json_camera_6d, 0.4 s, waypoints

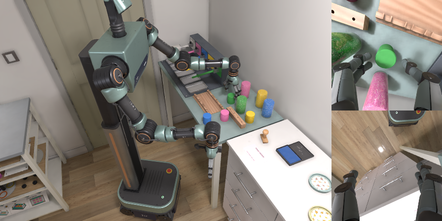R 231 267 1242, 10 74 66, 22 -67 71, 126, tips 0 -75 146, 12 74 147, -12 74 147. L 444 -118 1658, 11 74 66, -56 -51 66, 65, tips 0 41 145, 12 -41 147, -12 -41 147. Base. Camera 1976, -10 -74 -66
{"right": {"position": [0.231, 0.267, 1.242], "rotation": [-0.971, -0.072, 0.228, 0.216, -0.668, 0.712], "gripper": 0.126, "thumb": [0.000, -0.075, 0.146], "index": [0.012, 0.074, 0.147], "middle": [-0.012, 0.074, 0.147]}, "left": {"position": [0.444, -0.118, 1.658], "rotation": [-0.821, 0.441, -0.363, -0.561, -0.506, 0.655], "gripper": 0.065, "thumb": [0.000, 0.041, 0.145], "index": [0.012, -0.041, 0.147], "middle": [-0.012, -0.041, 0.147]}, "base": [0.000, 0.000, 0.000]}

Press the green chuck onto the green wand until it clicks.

{"right": {"position": [0.231, 0.267, 1.242], "rotation": [-0.971, -0.072, 0.227, 0.216, -0.667, 0.713], "gripper": 0.126, "thumb": [0.000, -0.075, 0.146], "index": [0.012, 0.074, 0.147], "middle": [-0.012, 0.074, 0.147]}, "left": {"position": [0.446, -0.098, 1.676], "rotation": [-0.817, 0.442, -0.370, -0.568, -0.510, 0.646], "gripper": 0.050, "thumb": [0.000, 0.034, 0.146], "index": [0.012, -0.033, 0.147], "middle": [-0.012, -0.033, 0.147]}, "base": [0.000, 0.000, 0.000]}
